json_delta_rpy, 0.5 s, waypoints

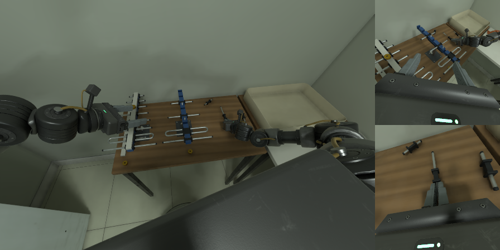R 537 -452 18, 80 -18 -57, -22 -98 0, 6. L 489 36 320, 36 -77 -53, -90 -43 0, 80. Base. Head -21 53. Camera 120 -26 684, 57 -21 -80, -35 -94 0

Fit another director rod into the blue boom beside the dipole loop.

{"right": {"position": {"x": -28.2, "y": 60.8, "z": 118.3}, "rotation": {"roll": -0.1, "pitch": 0.0, "yaw": 20.4}, "grip": 0.00}, "left": {"position": {"x": 0.1, "y": 0.1, "z": 0.0}}}
